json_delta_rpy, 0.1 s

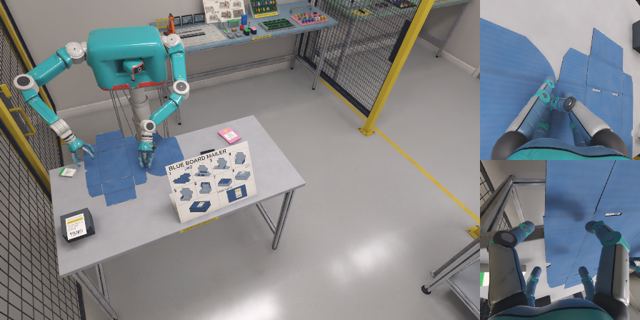R 503 -313 878, 24 33 -91, 53 75 41, 99, tips 0 -56 123, 56 0 123, 0 56 123, -56 0 123. L 633 1 882, 63 -22 -75, 70 -26 66, 0, tips 0 -18 112, 20 0 131, 0 -20 130, -18 0 131. Base. Camera 1853 125 2185, -64 22 -74, 27 96 5

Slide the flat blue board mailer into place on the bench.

{"right": {"position": {"x": -0.2, "y": 1.6, "z": 0.0}}, "left": {"position": {"x": 0.3, "y": 0.0, "z": -1.4}, "thumb": {"thumb_x": 0.0, "thumb_y": 1.2, "thumb_z": 0.2}}}
